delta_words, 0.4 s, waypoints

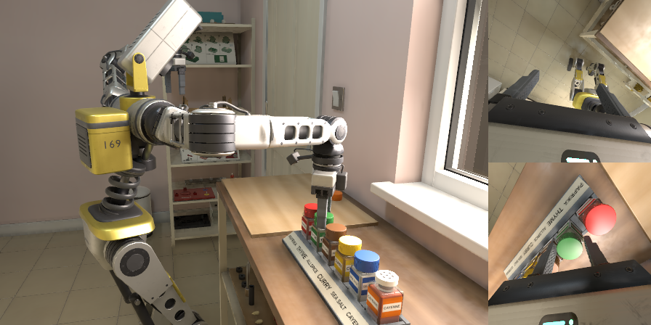R 186 346 811, -1 100 0, 36 1 93, 53. L -266 92 1455, 0 100 0, 58 0 -82, 110. Base. Camera 452, 0 25 97, 100 0 0

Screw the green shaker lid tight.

R right 0 ccw 51 L right 0 B500500500
